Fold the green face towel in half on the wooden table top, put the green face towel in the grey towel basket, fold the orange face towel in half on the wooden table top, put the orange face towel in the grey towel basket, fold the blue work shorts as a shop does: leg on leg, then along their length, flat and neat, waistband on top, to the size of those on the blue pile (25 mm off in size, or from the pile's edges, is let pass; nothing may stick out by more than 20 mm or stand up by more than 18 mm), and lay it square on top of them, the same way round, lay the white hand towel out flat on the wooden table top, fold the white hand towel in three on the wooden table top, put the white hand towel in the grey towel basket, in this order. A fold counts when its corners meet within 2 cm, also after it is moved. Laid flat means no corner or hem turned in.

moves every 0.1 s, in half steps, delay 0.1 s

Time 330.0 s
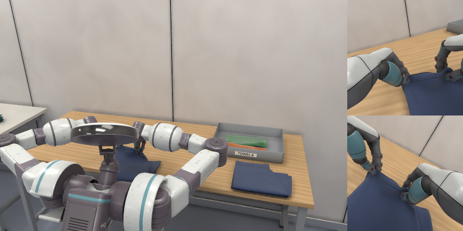C523 R442724658485598513521490597004t522547652i530572654m506571653e548679572 L410723672535594502479509403000t520454655i530433656m506433655e290673579

R503522512496498502500 L501528513497498500500
R502522511e496506502 L502526511497498500500e509492511
R502518511497498500500 L502526511497498500500
R500516510 L500522510497498500500
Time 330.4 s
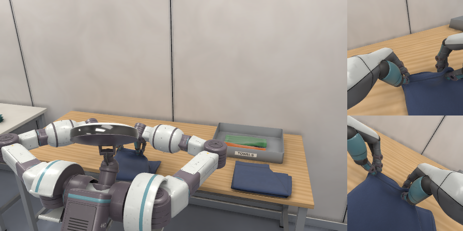C523 R443729661484598510520493598004t522547652i530572654m506571653e548682572 L410729675535594500480507402000t520454655i530433656m506433655e292674581

R500512507 L498518506
R499510504499500502500 L499512504
hold
hold
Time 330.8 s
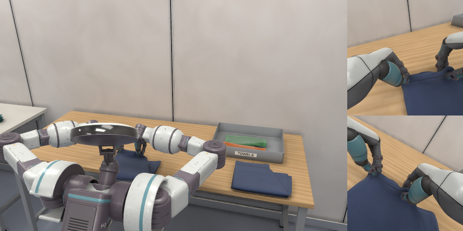C523 R443731663484598509519494598004t522547652i530572654m506571653e547683572 L410732676535594499481506402000t520454655i530433656m506433655e293673582

hold
hold
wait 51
R501504498 L502504501499500502500
R503510500500502500500 L503506500497502500500
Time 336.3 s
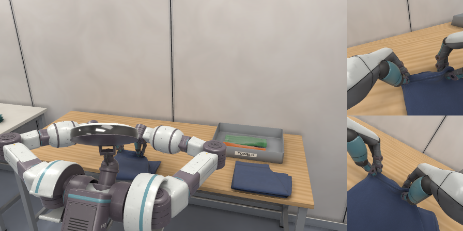C523 R443731663484598509519494598004t522547652i530572654m506571653e547683572 L410733676535594499481506402000t520454655i530433656m506433655e293674582

R506514499 L506508499497502500500
R503512500500502500500 L504508501497502500500
R503506500
hold
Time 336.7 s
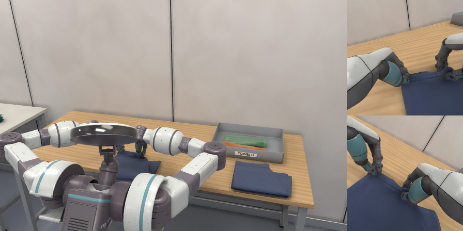C523 R443734662484598509521494598004t522547652i530572654m506571653e547684572 L411734676534594497480504402000t520454655i530433656m506433655e294673583

hold
hold
R500502503
R501502506t501512496 L500500503t502488497i500507497m500503499
R501500506t501508498i500493498m500498500 Lt501495498i500501498m500500499
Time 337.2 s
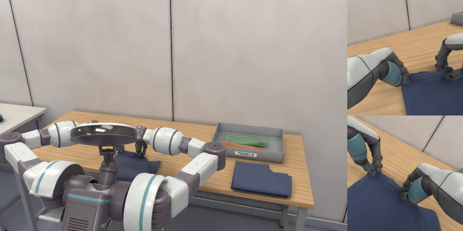C523 R443734663484598509521494598004t522547652i530572654m506571653e547685572 L411734676534594496480504402000t520454655i530433656m506433655e294673583

R501500506t500499500i500499499m500501500 L502500504t501496499i500501499m500501500
R502500507t500493501i500504500m500505501 Lt501500499i499498499m500498500
R501500508t499495501i500502501m500503501 L500500503t501498499i499500499m500501500
R500498507t499492501i500505501m500506501 L499500504t501501498i499497498m500497499
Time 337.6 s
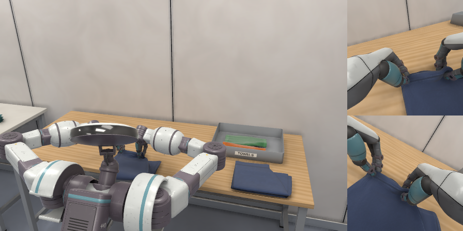C523 R444734664484598509521494598011t522543653i530574654m505574654e547685572 L411734677534594496480504402002t521454654i530431655m506431655e295673584

R501498506m500502500 L501500506t501499498i500499499m500500499
R502500507t500494500i500505500m500505500 Lt501502498i500496499m500496500
R502500507t501500500i500500499m501500500 L500500503t501502499
R501500506t500498500i500502500m500503500 L500500503t500506499i500493500m500494500
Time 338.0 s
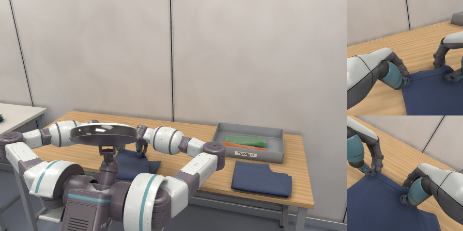C523 R444734665484598509521494598022t521536653i530579655m505579655e547685573 L411734677534594496480504402007t522456652i530428654m506429654e295673584

R501498506t501500500m500501500 L502500504t500505500i500497501m500496500
R501500508t500496500i500505500m500505500e495492504 Lt500507500i500495501m500494500
R501500508t500499500i500501500m500501500 L500498503t500504501
R501500506t500496500i500503500m500504500 L499498504t500505501i500495500m500494500
